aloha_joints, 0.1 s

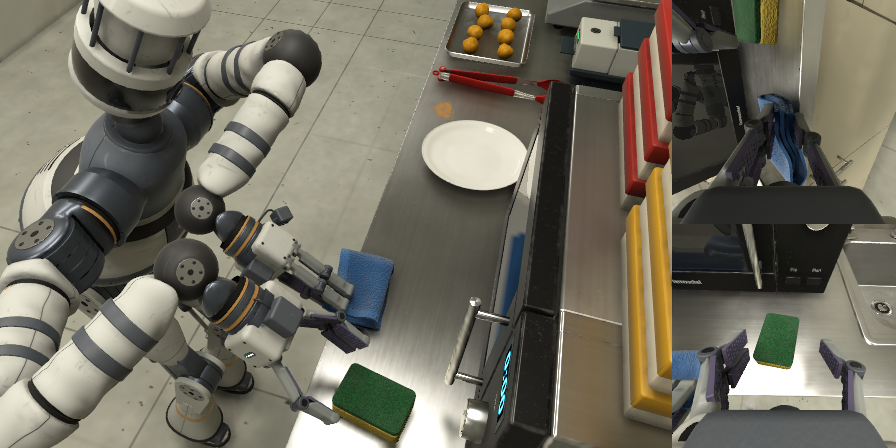R joints 130 68 100 130 -112 -82 61, 477 -260 79, 77 0 -63, 1 -100 1, 90. L joints 147 -13 79 104 -112 -89 28, 420 -120 29, 84 0 -55, -55 0 -84, 23. Torso joints 379. Camera 571 -555 711, -21 63 -75, 95 31 0
[2.567, -0.222, 1.376, 1.809, -1.961, -1.560, 0.497, 0.20, 2.276, 1.196, 1.741, 2.266, -1.963, -1.426, 1.063, 0.75, 0.379]

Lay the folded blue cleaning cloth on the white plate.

[2.563, -0.222, 1.375, 1.810, -1.966, -1.563, 0.498, 0.00, 2.274, 1.196, 1.740, 2.266, -1.964, -1.425, 1.063, 0.75, 0.379]
